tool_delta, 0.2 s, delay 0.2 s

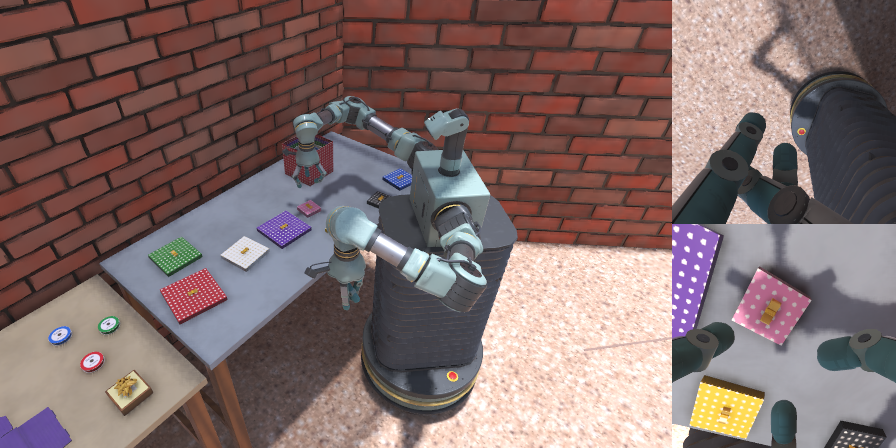R -116 977 1434, 0 100 2, 76 -1 65, 56, tips 0 -45 146, 27 16 134, -27 15 134. L 20 851 730, 0 100 0, -76 0 66, 32, tips 0 -34 130, 16 -14 157, -15 -7 155. Base. Camera 1936, 0 64 77, 100 1 0

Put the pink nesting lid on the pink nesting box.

R491494576501499501481t500518487i495497498m505497498 L500500500500500500501t500500500i500500500m500500500 B500500500
